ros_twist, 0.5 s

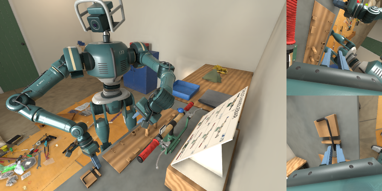R 446 -224 13, 46 19 -87, -80 -33 -49, 14. L 474 -6 254, -59 -24 -77, -64 -44 63, 21. Base. Camera 915 -209 656, -77 41 -49, 47 88 0

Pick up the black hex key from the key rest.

right_twist: {linear: {x: 0.000, y: 0.000, z: -0.001}, angular: {x: 0.00, y: 0.00, z: 0.00}}
right_gripper: {position: 0.000}
left_twist: {linear: {x: 0.000, y: 0.000, z: 0.000}, angular: {x: 0.00, y: 0.00, z: 0.00}}
left_gripper: {position: 0.021}
cmd_vel: {linear: {x: 0.000, y: 0.000}, angular: {z: 0.000}}
